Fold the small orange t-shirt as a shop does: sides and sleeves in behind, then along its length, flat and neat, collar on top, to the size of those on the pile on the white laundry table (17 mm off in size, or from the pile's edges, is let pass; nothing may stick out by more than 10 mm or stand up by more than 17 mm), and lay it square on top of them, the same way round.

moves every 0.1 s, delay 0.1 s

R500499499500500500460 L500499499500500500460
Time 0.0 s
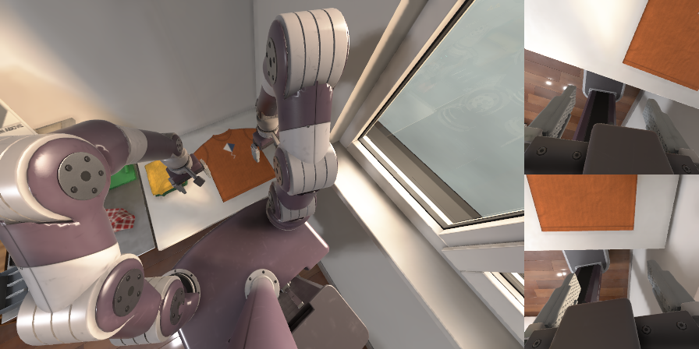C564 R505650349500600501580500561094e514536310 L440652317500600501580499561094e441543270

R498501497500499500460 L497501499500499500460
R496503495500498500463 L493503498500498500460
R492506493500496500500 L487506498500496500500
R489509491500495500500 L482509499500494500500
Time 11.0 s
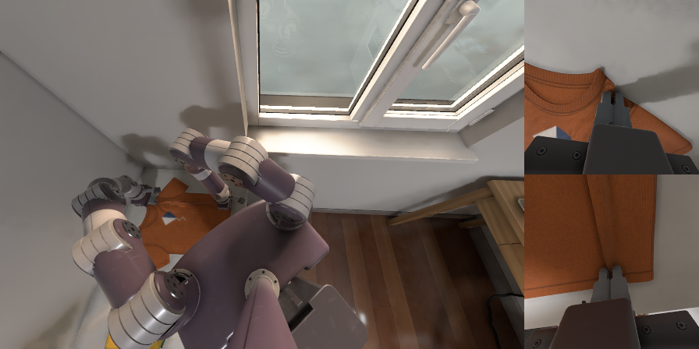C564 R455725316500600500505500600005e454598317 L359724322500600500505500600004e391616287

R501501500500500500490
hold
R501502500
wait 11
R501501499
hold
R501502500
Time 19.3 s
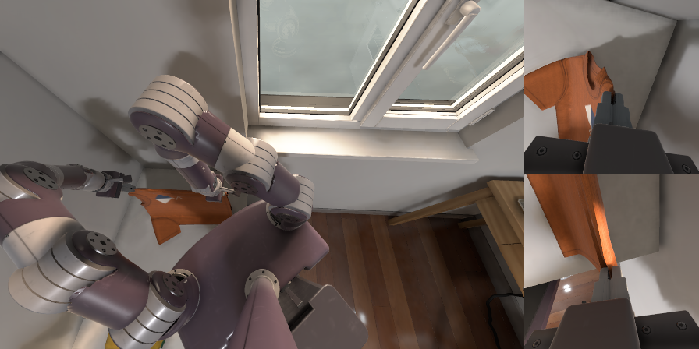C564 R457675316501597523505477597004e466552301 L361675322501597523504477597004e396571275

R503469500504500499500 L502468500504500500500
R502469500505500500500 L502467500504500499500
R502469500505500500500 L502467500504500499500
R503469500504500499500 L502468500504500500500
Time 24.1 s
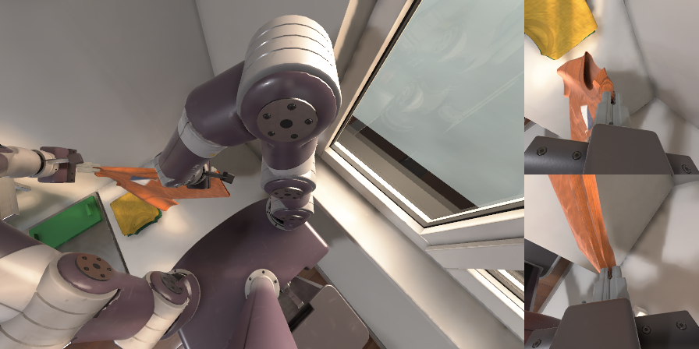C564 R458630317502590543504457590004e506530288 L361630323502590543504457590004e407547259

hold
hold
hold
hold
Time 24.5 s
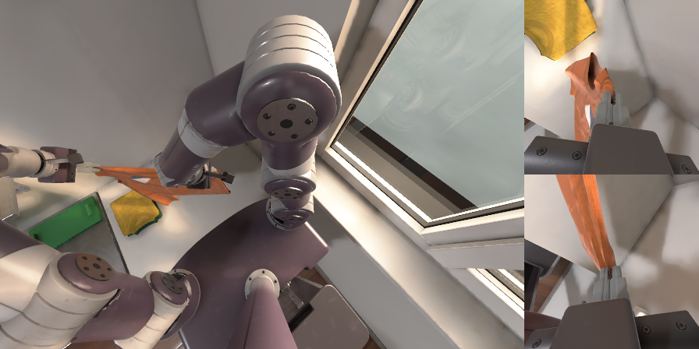C564 R458630317502590543504457590004e507530288 L362630323502590543504457590004e408547259

hold
hold
hold
hold
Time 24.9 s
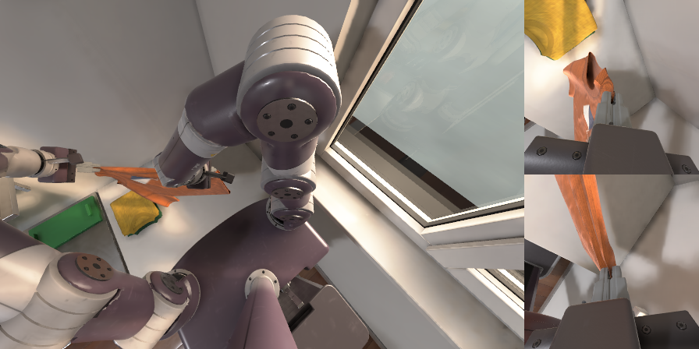C564 R458630317502590543504457590004e507530288 L362630323502591542504457590004e408547259

hold
hold
hold
hold
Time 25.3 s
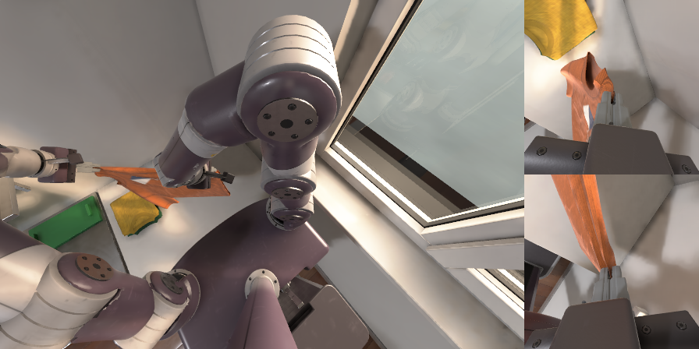C564 R458630317502590543504457590004e506530288 L361630323502591543504457590004e408547259

hold
hold
hold
hold
hold
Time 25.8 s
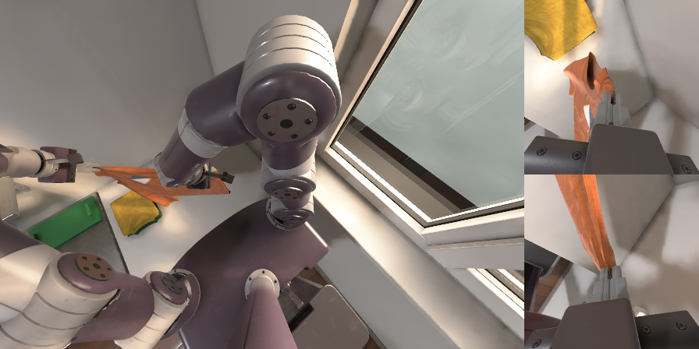C564 R458630317502590543504457590004e506530288 L361630323502591542504457590004e408547259

hold
hold
hold
hold
R500499504501500500500 L500499501501500500500
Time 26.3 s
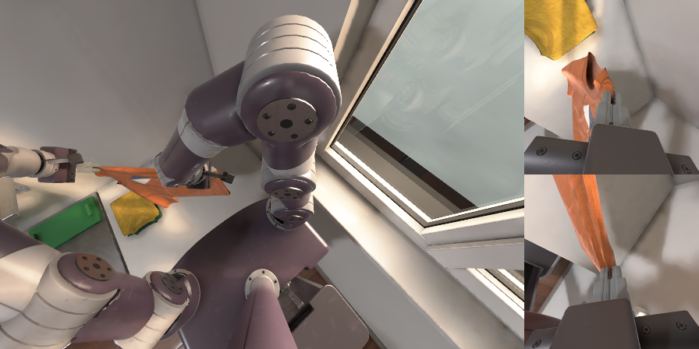C564 R458630317502590543504457590004e507530288 L361630323502591542504457590004e408547259

R499500510502499500500 L499499503502500500500
R498500516504498500500 L497499505504498500500
R497499520506496500500 L496499507505496501500
R495499526507495500500 L495499509507495501500
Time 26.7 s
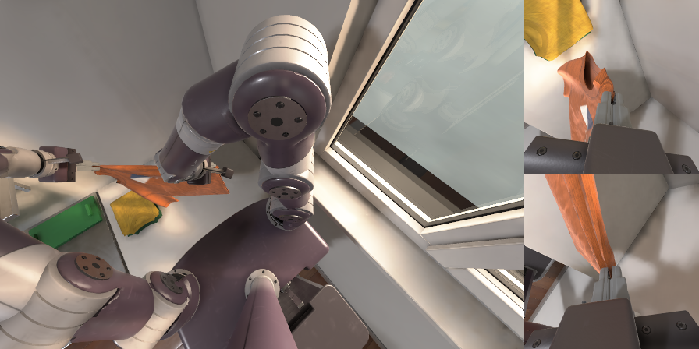C564 R457630321502589545503455589004e505530289 L360630324502589545503455589004e407548259

R493499531508494501500 L494499511508494500500
R492499535510493501500 L493499513509493500500
R491500538511492501500e489505509 L493499514510493501500
R490499539511491501500e489506511 L493499514510493502500
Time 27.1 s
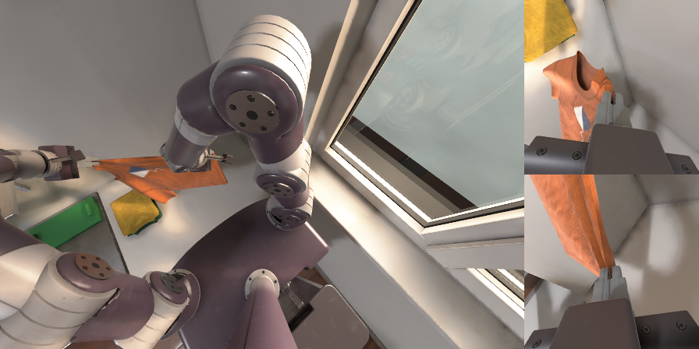C564 R453631337496582557494443582004e501531291 L357630330496582557494443582004e406549259

R490499539511492502500e488506512 L493498514510492502500
R490498539511492502500e487506514 L493498514510492502500
R489499539511492502500 L494499514510492502500
R488499538511492503500e486508518 L494499514509492503500
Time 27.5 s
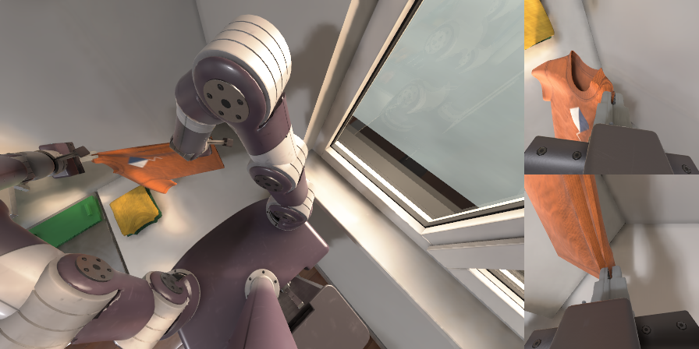C564 R448630355487573567486431571004e495533297 L353630336487573567486432572004e406551260

R487499539511492504500 L494499514509492503500
R488499539511492504500 L495498514510493503500
R487499539511492504500 L495498515510493503500
R487499538511492504500 L495499515510492504500
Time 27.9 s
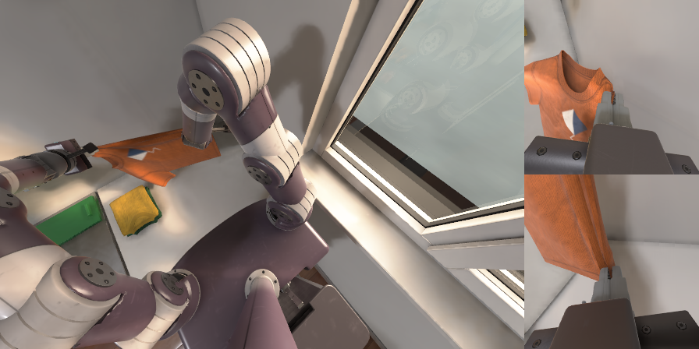C564 R443631372476561576482421558004e490537305 L351630343477562575481422559004e407554261

R487499538510492504500 L495499514509492504500
R486499539508491504500 L496499514507492503500
R486499539506491503500 L497498515506492503500
R485499538504492502500 L497499515504492502500
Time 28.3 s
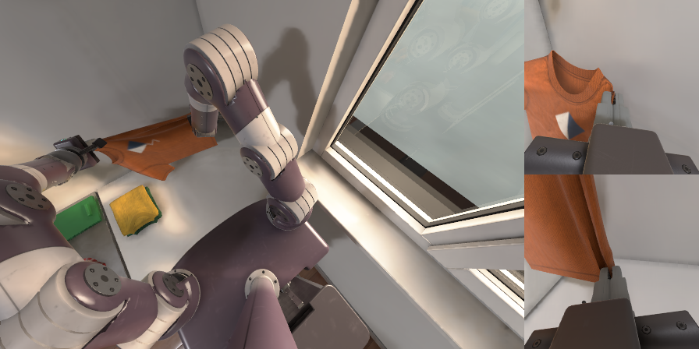C564 R436631390464550579479413545004e485543316 L348630350465552578479415548004e409561263

R485498538502492502500 L497499515501492501500
R484498538501492501500 L497499515500492500500
R485499537501492500500 L497498515501492500500
R486499535501493500500 L498499514500492500500
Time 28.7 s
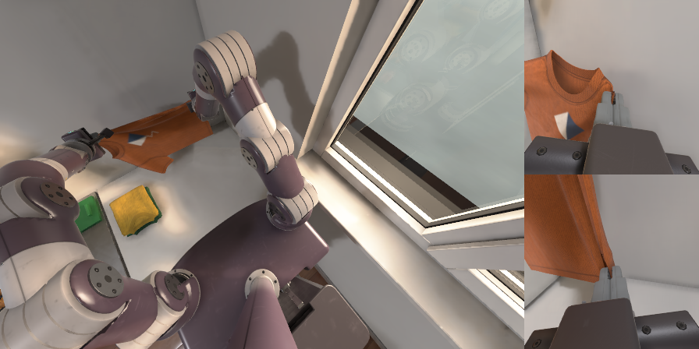C564 R429631407454547575475412541004e485550327 L347630357455550574474414543004e411567266

R487498530500494501500 L499499513500494501500
R489497525500494501500 L499498510500495501500
R491498521501495500500 L499498508501495500500
R493498516501497500500 L500499506501496500500
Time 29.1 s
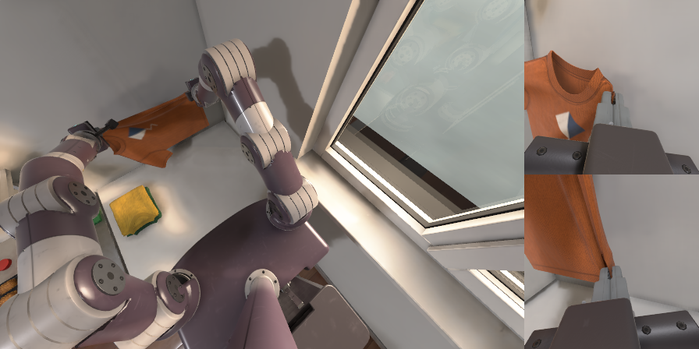C564 R424631419448548571472412538004e484556335 L346631362449550570471414541004e413574270

R495498511500498501500 L500499504
hold
R500498500501499500500
hold
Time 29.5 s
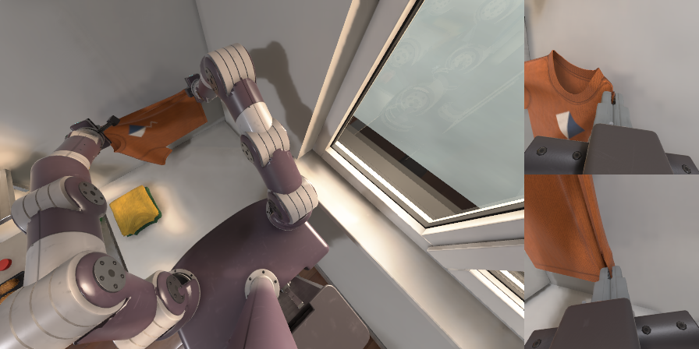C564 R422631424445547569471412538004e484560338 L346631364447550568469413540004e414577271

hold
L501499499500499500500
hold
hold
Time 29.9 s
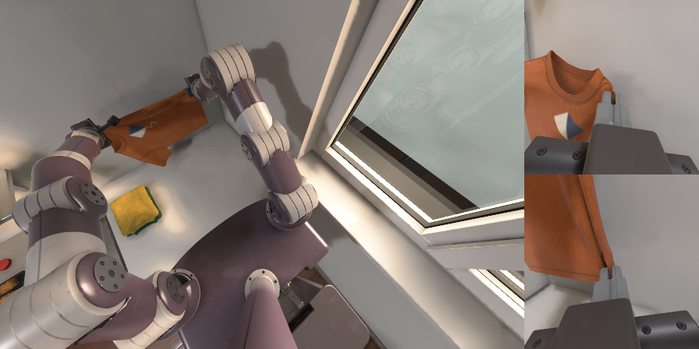C564 R422631424445547569471412537004e484560339 L346631364447550568469413539004e414577271

hold
R500498498
hold
hold
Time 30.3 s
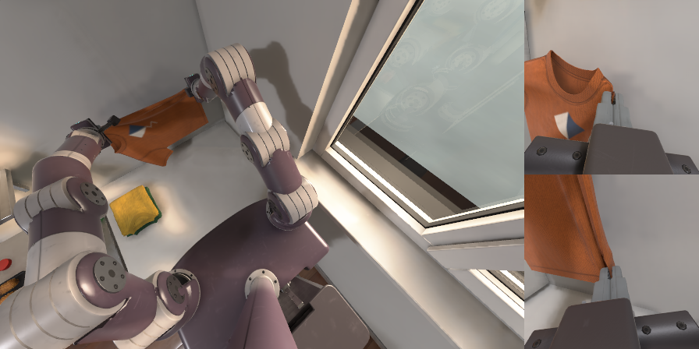C564 R421631424445547569471412537004e484560338 L346631364446550568469413539004e414577271

hold
hold
hold
R501499499
hold
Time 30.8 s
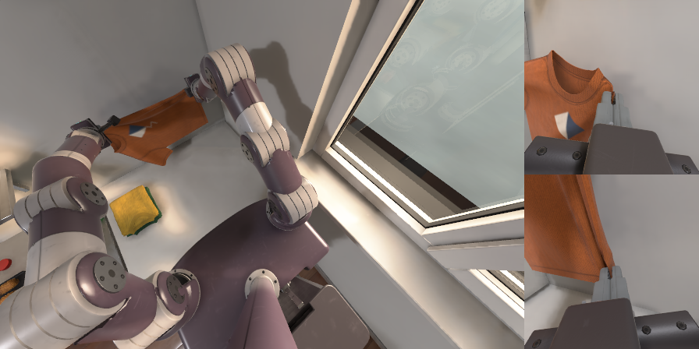C564 R421631423445547569471412537004e484560338 L346631364446550568469413539004e414577271

hold
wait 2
R502501498 L501501496
R504503496500501500500 L501503493500501500500
R505504493499501499500 L503505492499501499500
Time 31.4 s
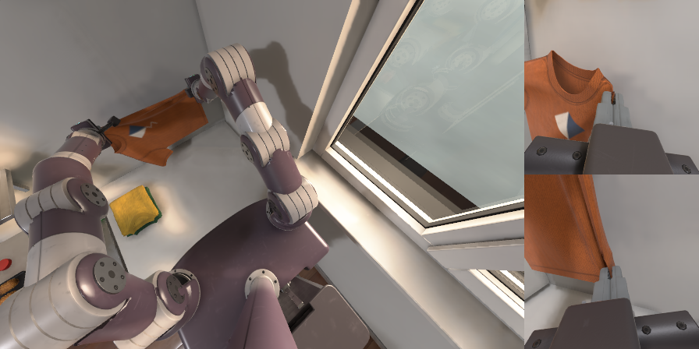C564 R422632423445547569471412537004e484560338 L346631363447550568469413539004e414577271

R506506491 L505506491
R508507490499500499500 L508508489499499499500
R510509489499500499500 L509509488
R511510487499500499500 L511510487499500499500
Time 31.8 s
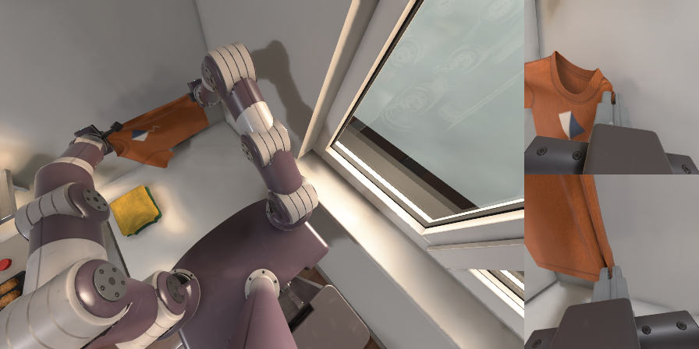C564 R425635420446549569470413539004e484559338 L348635360447552567468415541004e416578268

R512512485498500498500 L512512485498500499500
R513513483498500498500 L513513483498500498500
R514513482498500498500 L514514483498500498500
R512510486 L511511486498500499500
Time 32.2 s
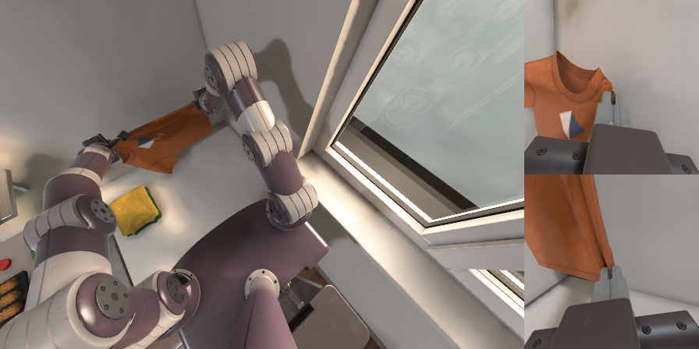C564 R430641413448552567468415541004e485558337 L353640353449555566466416543004e419580264

R508507490499500499500 L508507490
R506506492499500499500 L507506492499500499500
R506506492499500499500 L506506492
R507506491499500499500 L506506491499500499500
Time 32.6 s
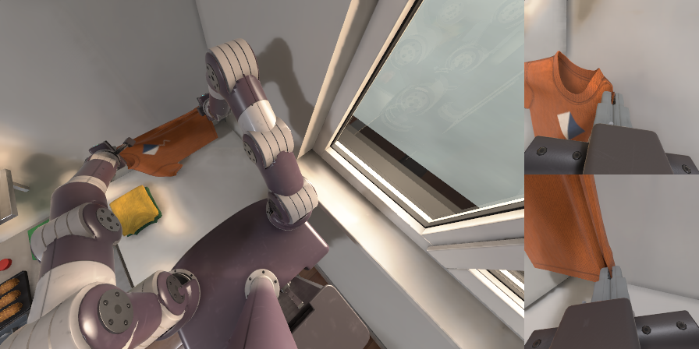C564 R433644409448554567467416543004e486557336 L356644349449556565465417545004e422581260

R507505491499499499500 L507505491
R506504492 L507505492499500499500
R506505493499500499500 L506506492
R506506493e499501501 L506506492e500493501
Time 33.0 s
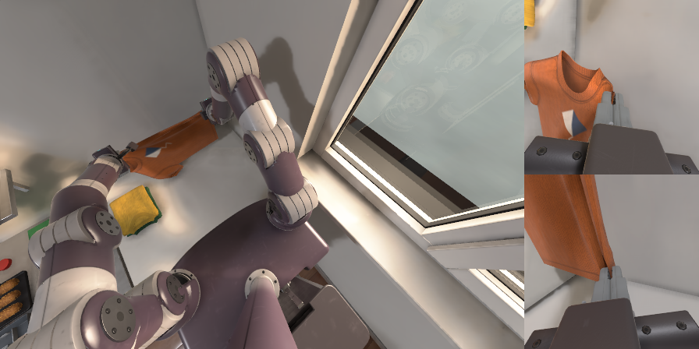C564 R436647406449556565466417544004e486556336 L359647346451559564464419546004e423580259

R506505492 L507506492499499500500e499490501
R506506492499500499500 L509511491e500494501
R510514487498500498500 L514522485499501499500e502497499
R514516483498500499500e499501501 L518521482499501498500e502492498
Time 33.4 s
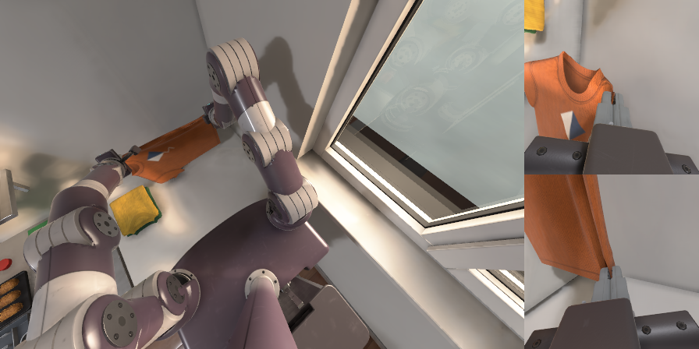C564 R438651402450558564465418545004e486557337 L360650343449559563464420547004e424579258

R515518480498500499500e499506503 L520523479499501497500e502492499
R515519481498500498500e498507504 L517520481498500498500e500494500
R514519482498500498500e497508505 L514519482498500498500e499495502
R514521482498500498500e497510506 L514521482498500498500e498496503
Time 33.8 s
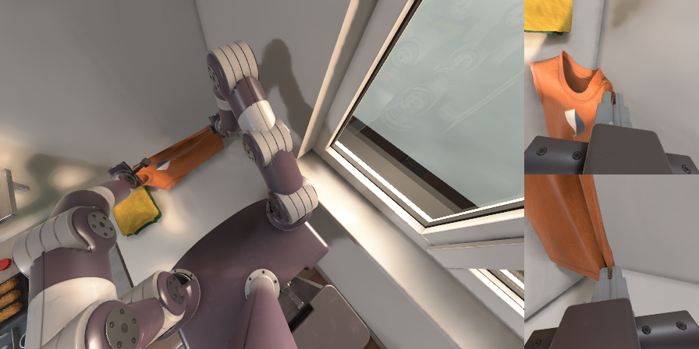C564 R444659395451561563463420548004e485558338 L368659335452562562462422549004e424576257

R514521482498500498500e497511507 L513521482498500498500e497496505
R515520482498500498500e497511507 L514521482498500498500e496497507
R514520482497500498500e497512507 L514520482498500499500e495498508
R514520482497500498500e497513508 L515520482498500499500e495499509
